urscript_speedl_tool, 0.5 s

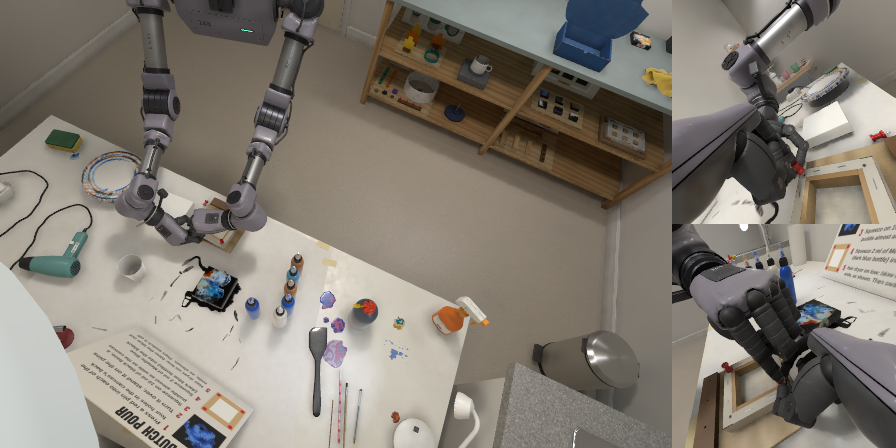R -289 1123 528, 60 69 41, 43 15 -89, 1, tips 15 34 109, 22 55 110, 5 45 64, -12 42 57, -28 40 52. L -289 1090 525, -42 91 1, 91 42 -3, 0, tips 21 -44 80, 20 -47 124, 5 -44 74, -11 -40 66, -27 -38 60. Base. Camera 1914, 13 88 46, 99 -14 0

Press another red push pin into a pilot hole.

speedl(in_tool([-0.002, 0.003, 0.002, 0.00, 0.00, 0.00]), a=5) # right
rq_move(255) # right
set_thumb([0.000, 0.000, 0.000]) # right
set_index([0.000, 0.000, 0.000]) # right
set_middle([0.000, 0.000, 0.000]) # right
set_ring([0.000, 0.000, 0.000]) # right
set_little([0.000, 0.000, 0.000]) # right
speedl(in_tool([0.000, 0.004, 0.004, 0.00, 0.00, 0.00]), a=5) # left
rq_move(255) # left
set_thumb([0.000, 0.000, 0.000]) # left
set_index([0.000, 0.000, 0.000]) # left
set_middle([0.000, 0.000, 0.000]) # left
set_ring([0.000, 0.000, 0.000]) # left
set_little([0.000, 0.000, 0.000]) # left
set_base([0.000, 0.000, 0.000])
